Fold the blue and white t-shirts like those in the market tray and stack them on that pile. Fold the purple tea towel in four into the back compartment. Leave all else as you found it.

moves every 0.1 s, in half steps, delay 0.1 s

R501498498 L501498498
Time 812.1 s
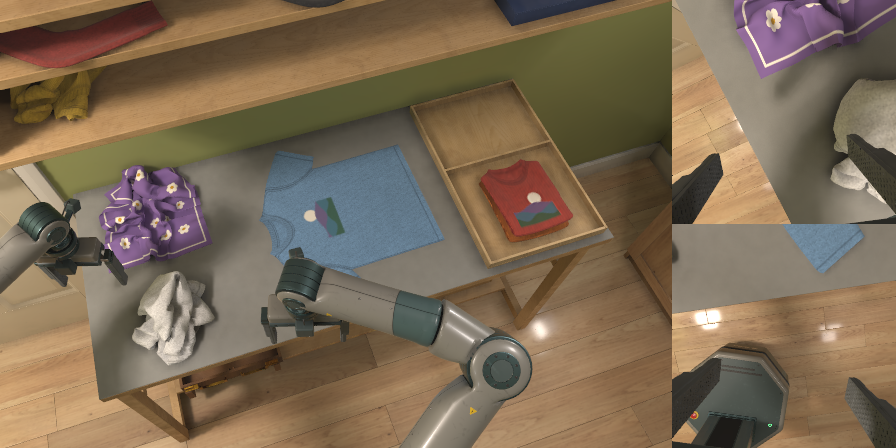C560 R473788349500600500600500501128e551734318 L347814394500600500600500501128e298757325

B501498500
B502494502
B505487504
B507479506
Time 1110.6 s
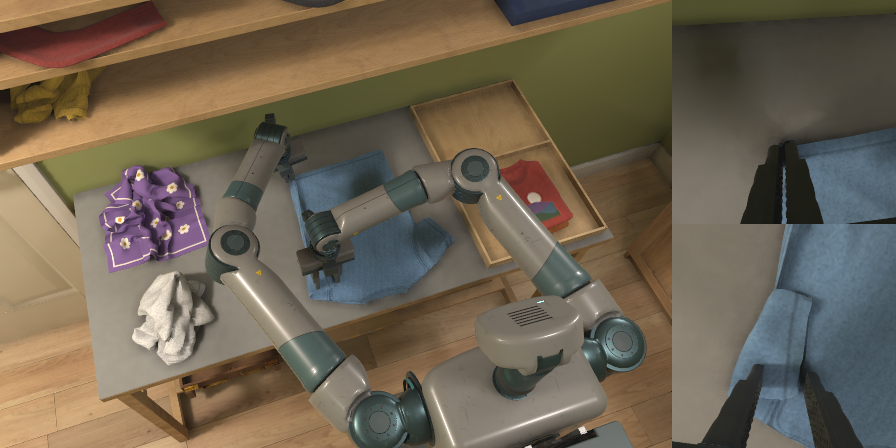C560 R482844404500600500595500532042e562761427 L456843483507597524594485532005e436765384

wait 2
R503500499
R503502499
R503504499
R503506499
R503506499
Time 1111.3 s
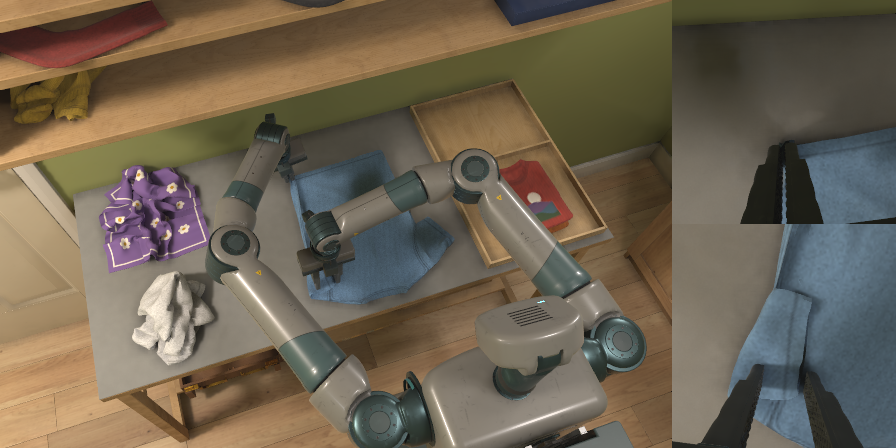C560 R482845404500600500595500532042e562762427 L456843483507597524594485532005e436765384

R503506499503500499494
R503506499
hold
hold
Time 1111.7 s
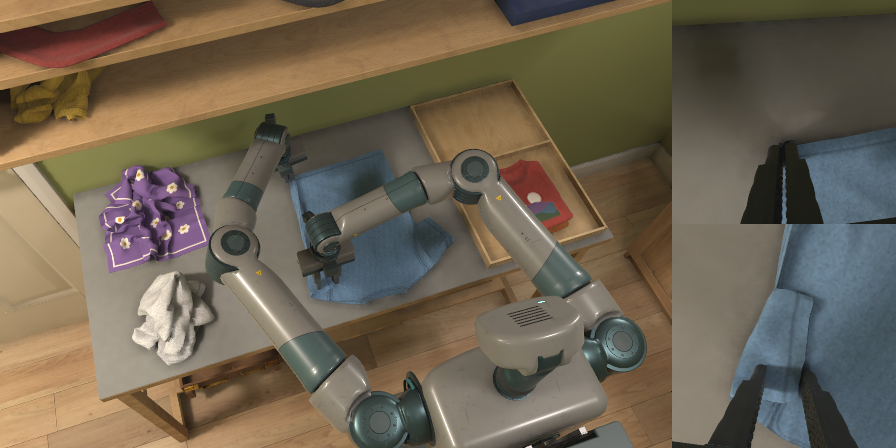C560 R481845404499600501595500532037e562762427 L456843483507597524594485532005e436765384

R503504499500500500494
hold
R504502500499500497494
R504504500
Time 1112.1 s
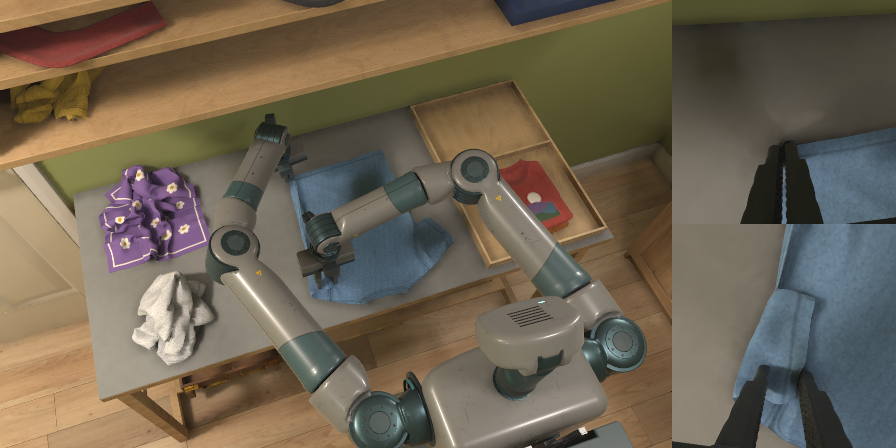C560 R481845404499600500595501532025e562762427 L456843483507597524594485532005e436765384

R504504500501500498494
hold
R504504500501500498493
hold
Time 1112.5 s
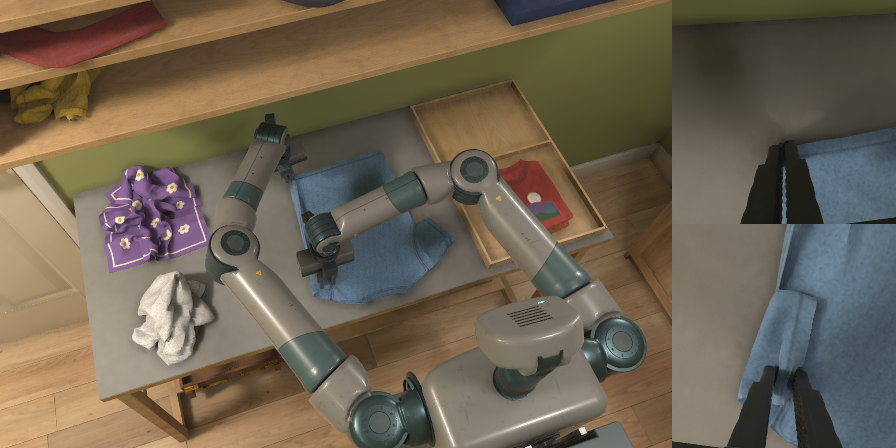C560 R481845404499600500595501532014e562762427 L456843483507597524594485532005e436765384

hold
hold
R504502500500500500493
R504504500500500500493
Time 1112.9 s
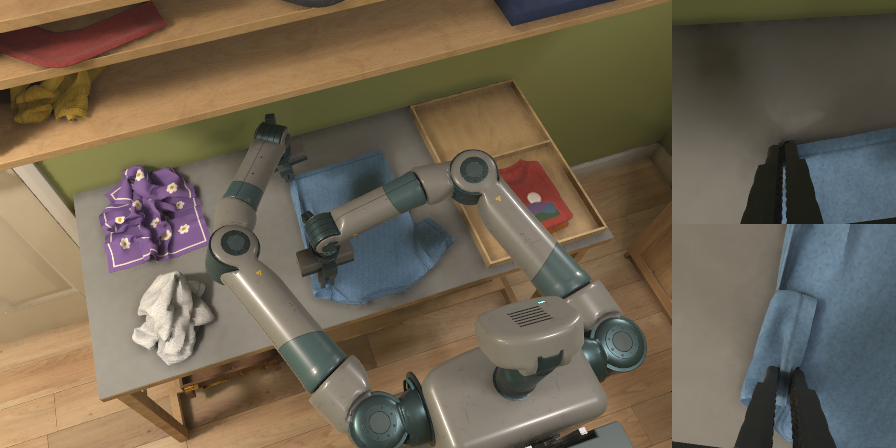C560 R481845404500600500595500532006e562762426 L456843483507597524594485532005e436765384

hold
R504504500501500498500
hold
hold
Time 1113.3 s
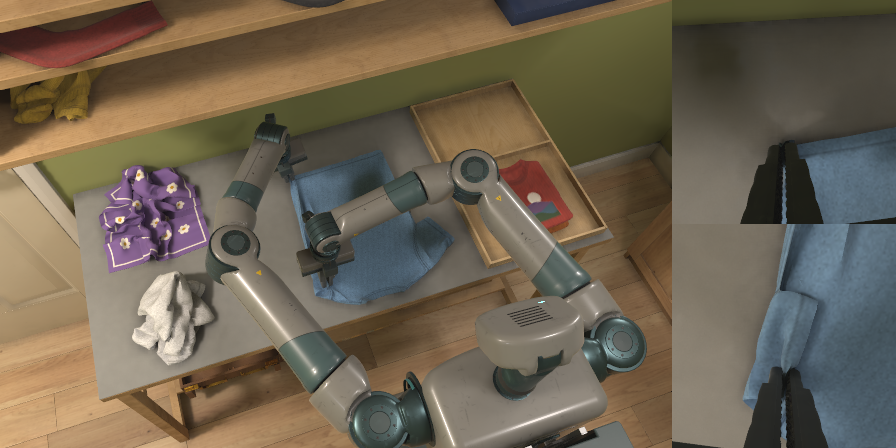C560 R481845404499600500595501532006e562762427 L456843483507597524594485532005e436765384

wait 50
R504498500500500500500
R506490501499500502500
R506478501500500504500
R504464500498500508500
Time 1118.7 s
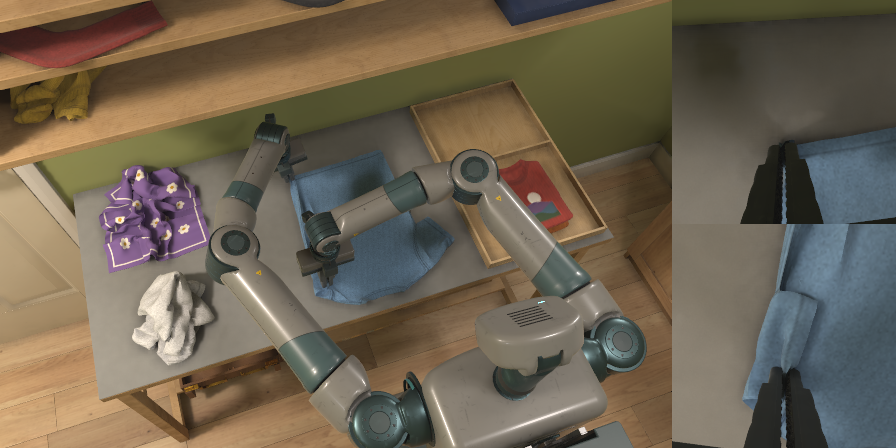C560 R481845404499600500595501532006e563762427 L456843484507597524594485532005e436765384

R503456499497498510500
R503454499497498510500
R502460501498498508500
R504470502497500505500
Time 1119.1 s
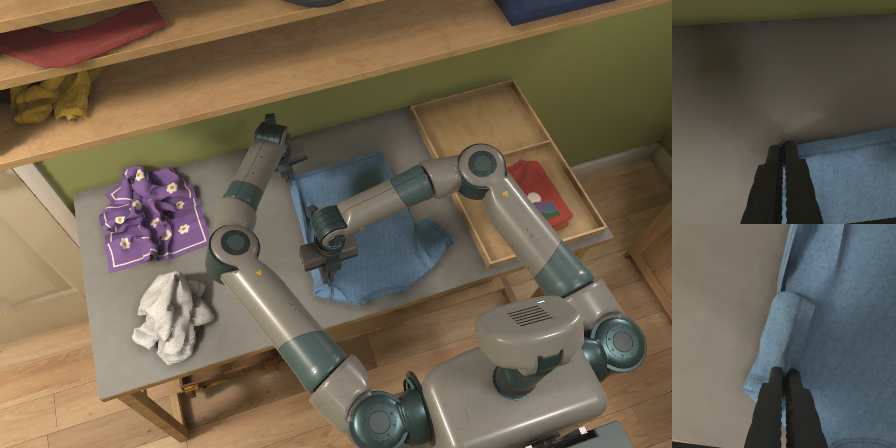C560 R482838404494600499595506532005e567759429 L456843483507597524594485532005e436765384

R503480499498500504500
hold
hold
hold
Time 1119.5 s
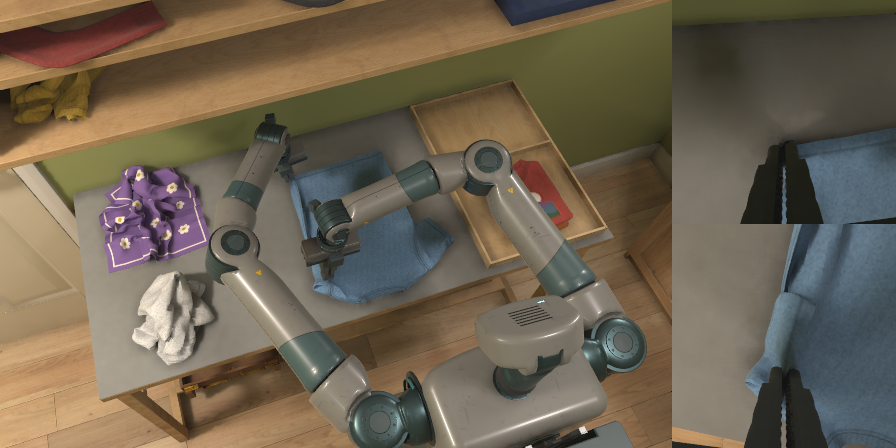C560 R482835404492600498594508532005e568758429 L456843483507597524594485532005e436765384

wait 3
R501512498501500498500
R501524498503500495500
R502534496502500492500
R500536496503500490500
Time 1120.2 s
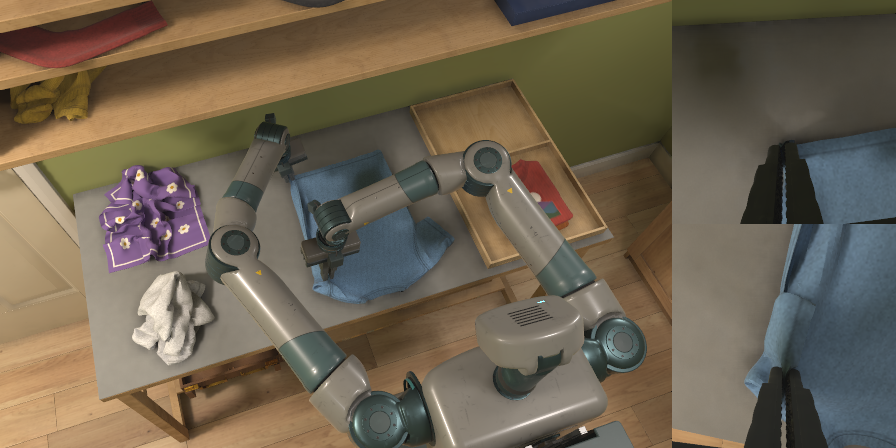C560 R482837405494600498594506532005e566759429 L456843483507597524594485532005e436765384

R500536496503500490500
R500536496504500493509
R502526496503500495500
hold
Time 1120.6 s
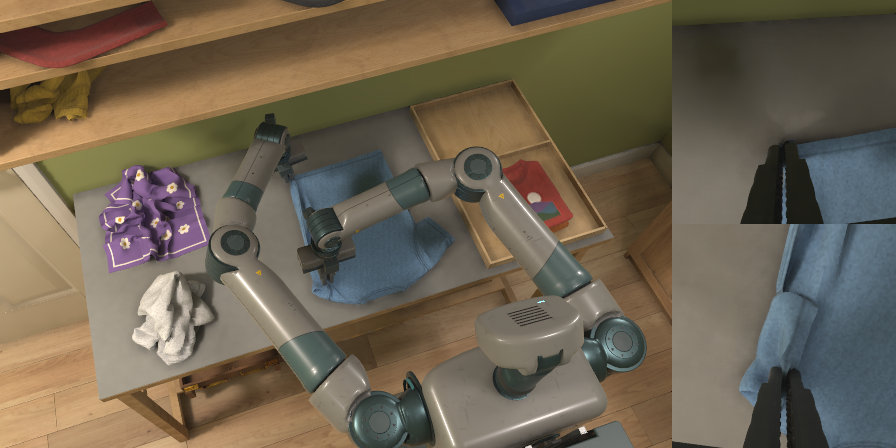C560 R481844404499600500595501532014e563762427 L456843483507597524594485532005e436765384

hold
hold
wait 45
R503498499500500500514
hold
